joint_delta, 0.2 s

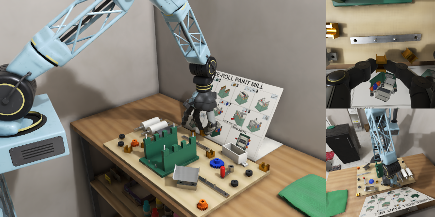R joints 11 50 21 99 -29 36 -69, 747 56 77, 1 0 -100, -10 99 0, 11, tips 0 -18 175, 30 105 172, 0 16 177, -30 105 172. Torso joints 577. Base. Camera 84 -971 720, 39 83 -41, 89 -45 -6

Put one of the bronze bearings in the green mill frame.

R517444522541512517485489t500508497i500494504m500487495r500494504
